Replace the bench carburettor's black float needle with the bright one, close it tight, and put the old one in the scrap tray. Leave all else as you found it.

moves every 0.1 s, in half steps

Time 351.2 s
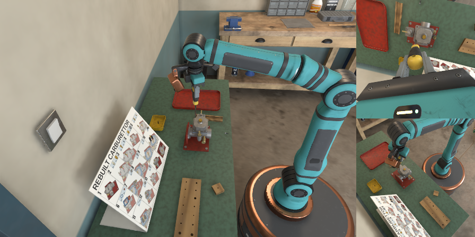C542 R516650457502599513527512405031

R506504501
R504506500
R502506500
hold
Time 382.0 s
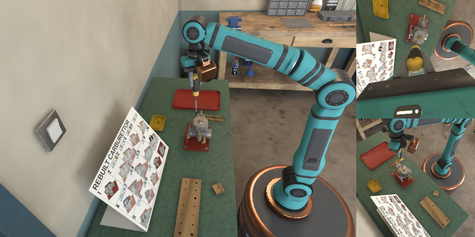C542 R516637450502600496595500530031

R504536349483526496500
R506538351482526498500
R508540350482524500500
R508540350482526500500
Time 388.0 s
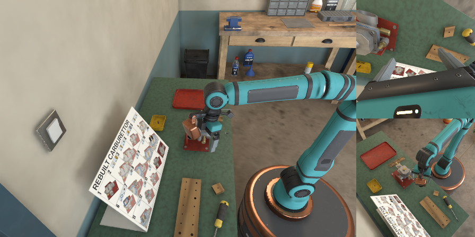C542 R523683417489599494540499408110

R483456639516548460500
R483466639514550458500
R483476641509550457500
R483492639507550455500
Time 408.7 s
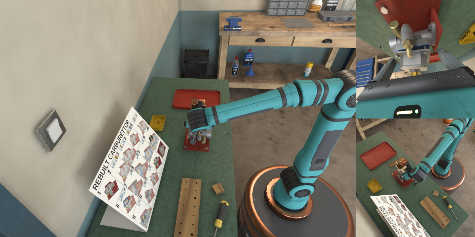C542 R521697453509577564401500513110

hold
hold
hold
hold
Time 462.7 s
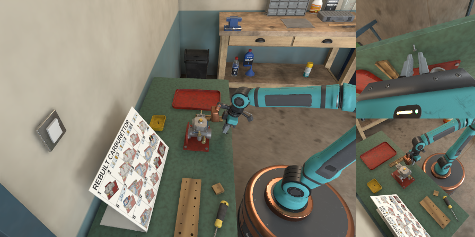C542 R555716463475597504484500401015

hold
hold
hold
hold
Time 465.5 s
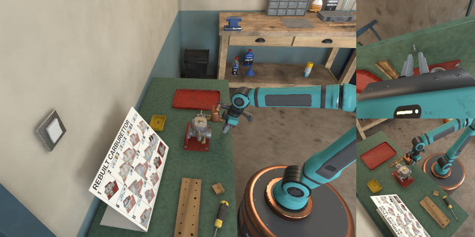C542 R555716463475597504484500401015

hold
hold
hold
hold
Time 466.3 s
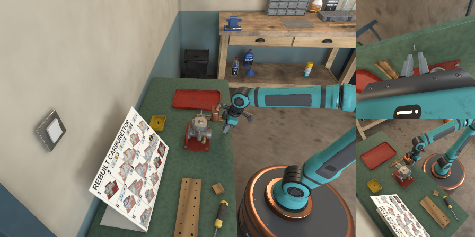C542 R555716463475597504484500401015

hold
hold
hold
hold
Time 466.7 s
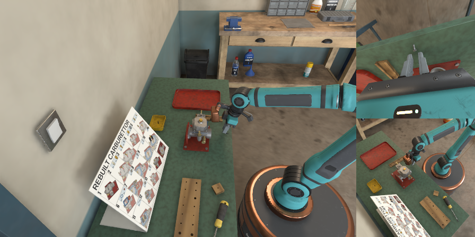C542 R555716463475597504484500401015

hold
hold
hold
hold
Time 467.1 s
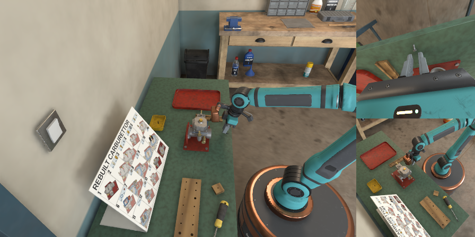C542 R555716463475597504484500401015

hold
hold
hold
hold
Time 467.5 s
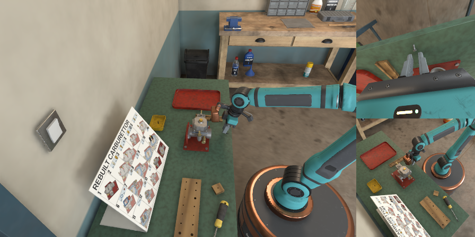C542 R555716463475597504484500401015

hold
hold
hold
hold
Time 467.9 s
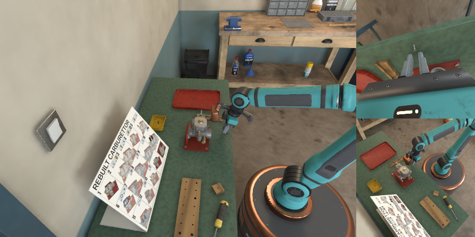C542 R555716463475597504484500401015

hold
hold
hold
hold
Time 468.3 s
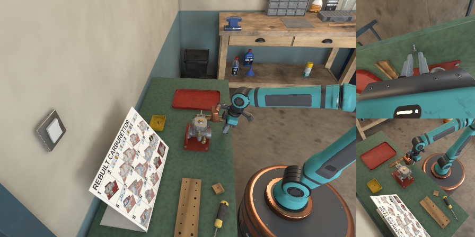C542 R555716463475597504484500401015

hold
hold
hold
hold
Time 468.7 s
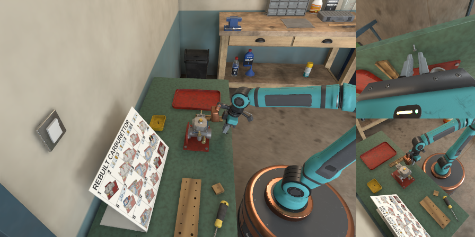C542 R555716463475597504484500401015

hold
hold
hold
hold
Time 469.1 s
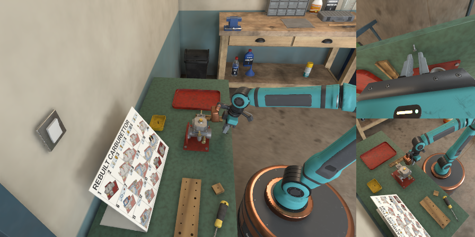C542 R555716463475597504484500401015

hold
hold
hold
hold
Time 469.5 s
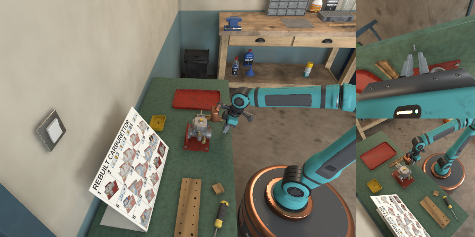C542 R555716463475597504484500401015

hold
hold
hold
hold
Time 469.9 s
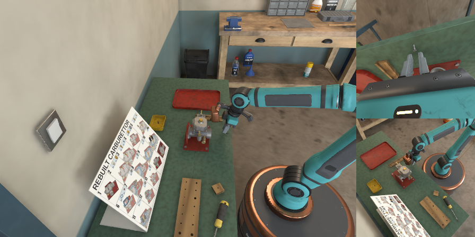C542 R555716463475597504484500401015

hold
hold
hold
hold
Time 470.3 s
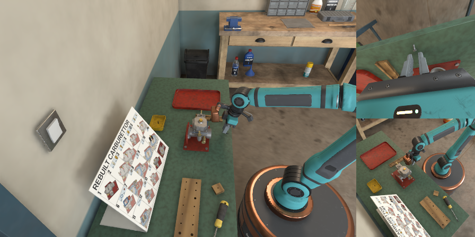C542 R555716463475597504484500401015

hold
hold
hold
hold
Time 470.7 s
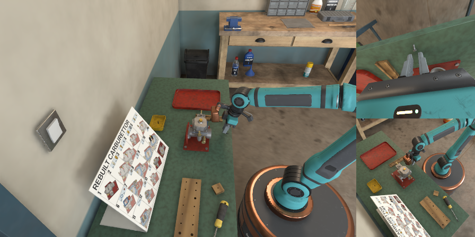C542 R555716463475597504484500401015

hold
hold
hold
hold
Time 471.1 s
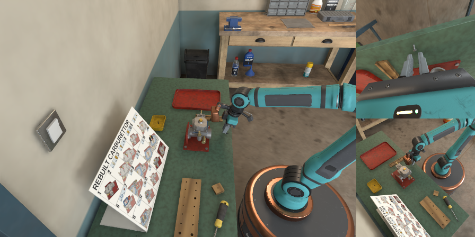C542 R555716463475597504484500401015

hold
hold
hold
hold
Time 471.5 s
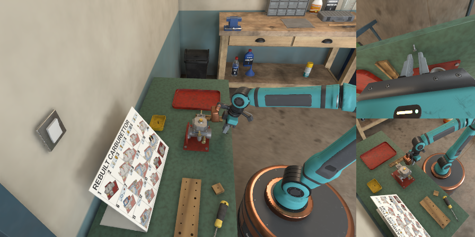C542 R555716463475597504484500401015

hold
hold
hold
hold
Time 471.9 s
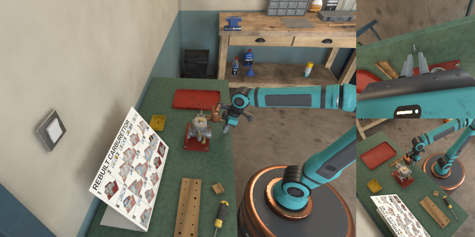C542 R555716463475597504484500401015

hold
hold
hold
hold
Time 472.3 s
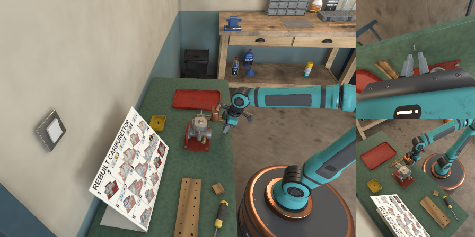C542 R555716463475597504484500401015

hold
hold
hold
hold
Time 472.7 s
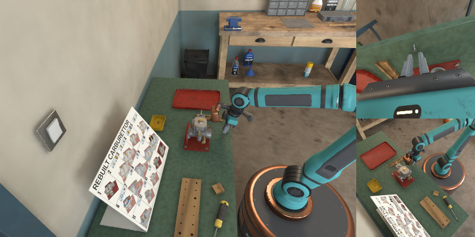C542 R555716463475597504484500401015

hold
R502508498
R502516498
R502520498
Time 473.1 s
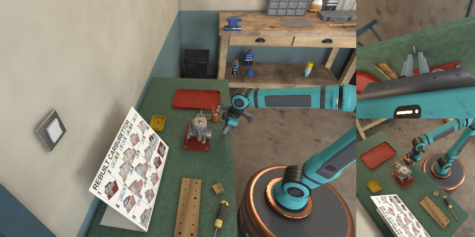C542 R555718462475597504484500401015

R502516500
R502512500
R502508500
hold
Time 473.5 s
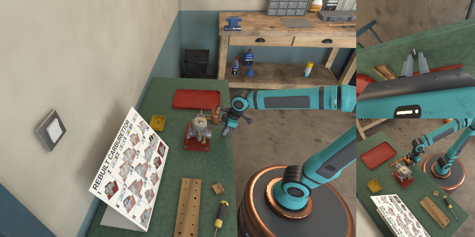C542 R555721463475597504484500401015

hold
hold
R502498500500502500497
R502498500500502500496
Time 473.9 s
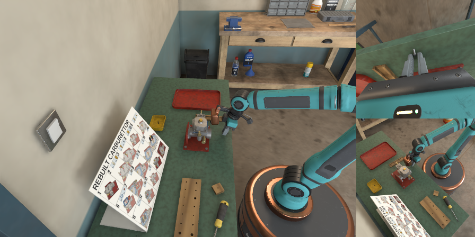C542 R555721463475597504484500401011

hold
R502498498500500500497
hold
hold
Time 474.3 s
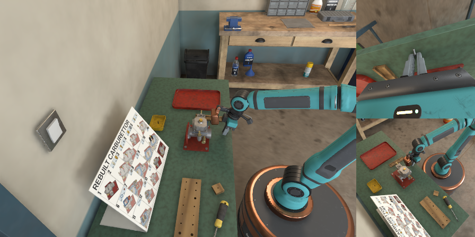C542 R555721462475597504484500401008

hold
hold
R500498500500500500496
R500498500500500500497
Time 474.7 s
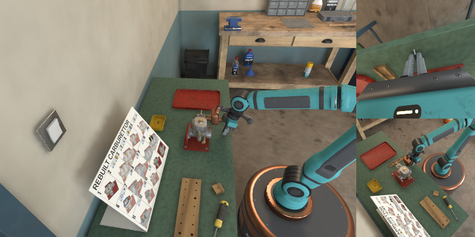C542 R555721462475597504484500401008

hold
hold
hold
hold
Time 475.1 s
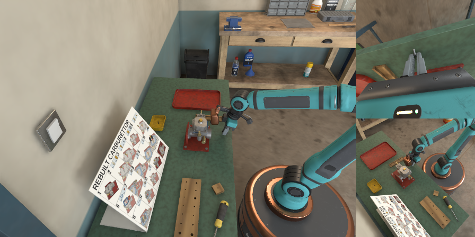C542 R555721462475597504484500401008

hold
hold
R502494500
R502490500
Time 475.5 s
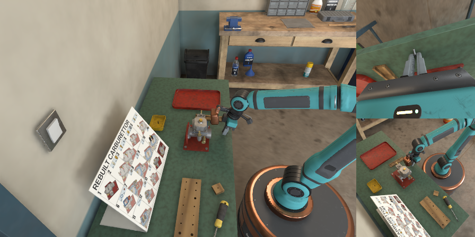C542 R555721462475597504484500401008

R502486500
R502484500
R502484500
R502486500
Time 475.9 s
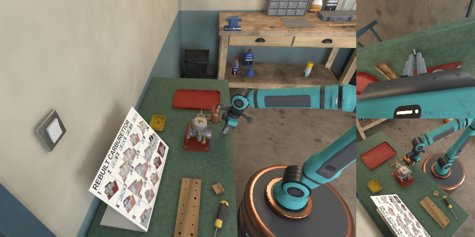C542 R555718463475597504484500401008

R502490498
hold
hold
hold
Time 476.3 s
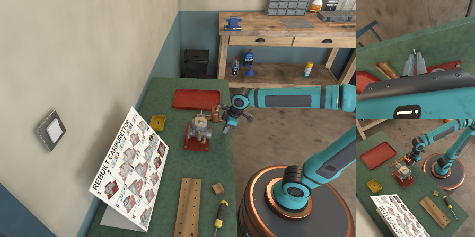C542 R555717462475597504484500401008

hold
hold
hold
hold
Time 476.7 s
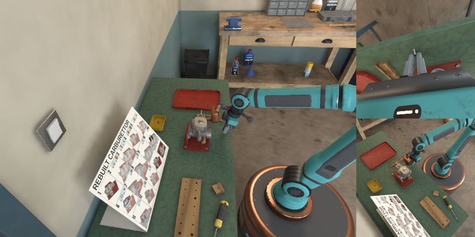C542 R555717462475597504484500401008

hold
hold
hold
hold
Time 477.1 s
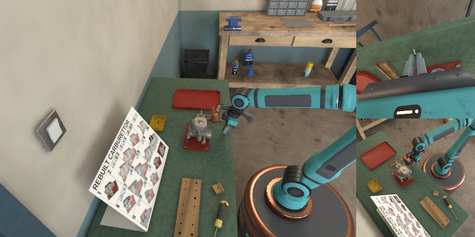C542 R555717462475597504484500401008

hold
hold
hold
hold
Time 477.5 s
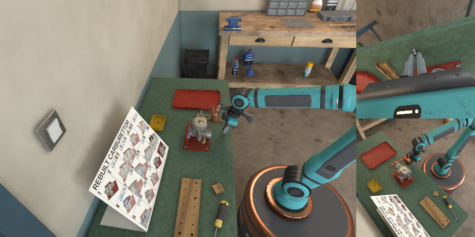C542 R555717462475597504484500401008

hold
hold
hold
hold
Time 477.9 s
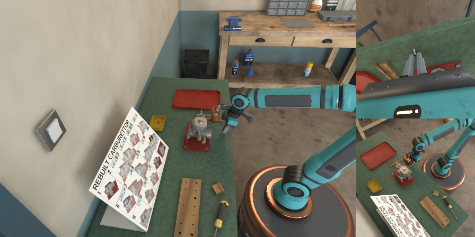C542 R555717462475597504484500401008

hold
hold
hold
hold
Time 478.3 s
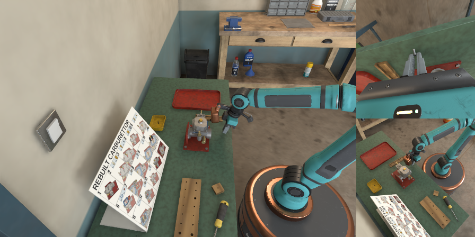C542 R555717462475597504484500401008

hold
hold
hold
hold
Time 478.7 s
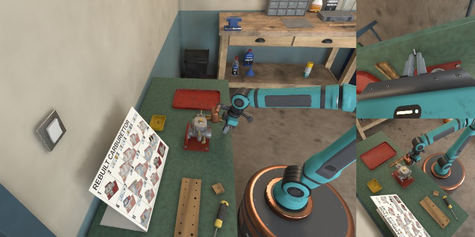C542 R555717462475597504484500401008

hold
hold
hold
hold
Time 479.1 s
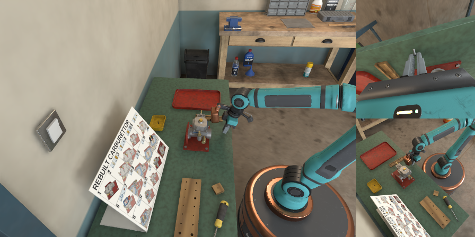C542 R555717462475597504484500401008

hold
hold
hold
hold
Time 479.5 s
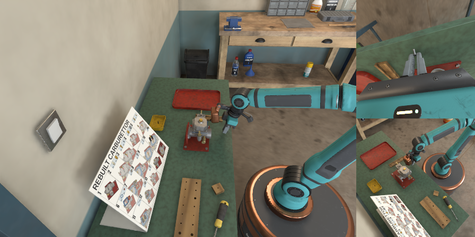C542 R555717462475597504484500401008

hold
hold
hold
hold
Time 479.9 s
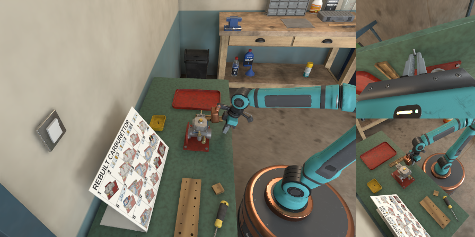C542 R555717462475597504484500401008

hold
hold
hold
hold
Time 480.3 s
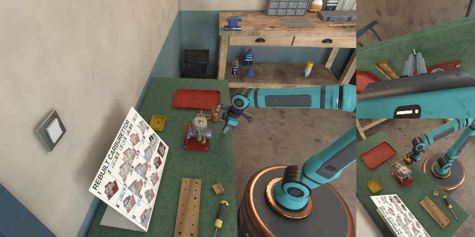C542 R555717462475597504484500401008

hold
hold
hold
hold
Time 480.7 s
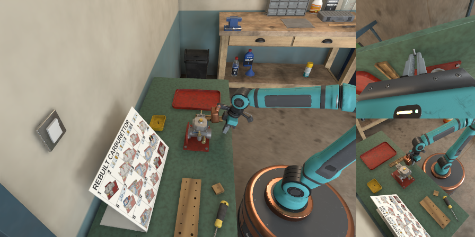C542 R555717462475597504484500401008

hold
hold
hold
hold
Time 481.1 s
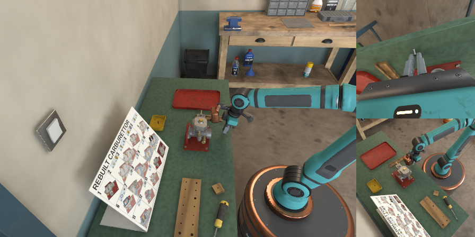C542 R555717462475597504484500401008

hold
hold
hold
hold
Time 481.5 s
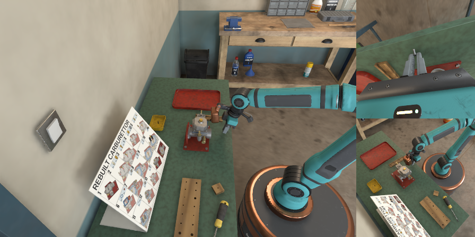C542 R555717462475597504484500401008

hold
hold
hold
hold
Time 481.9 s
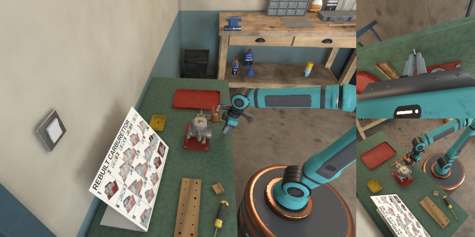C542 R555717462475597504484500401008

hold
hold
hold
hold
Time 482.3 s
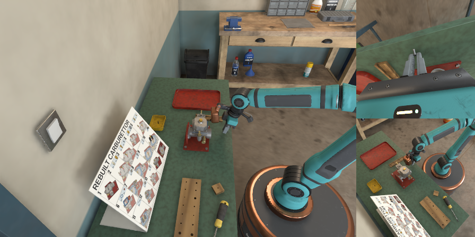C542 R555717462475597504484500401008

hold
hold
hold
hold
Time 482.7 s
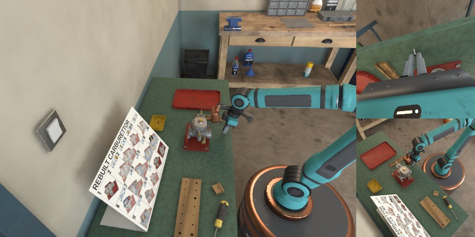C542 R555717462475597504484500401008

hold
hold
hold
hold
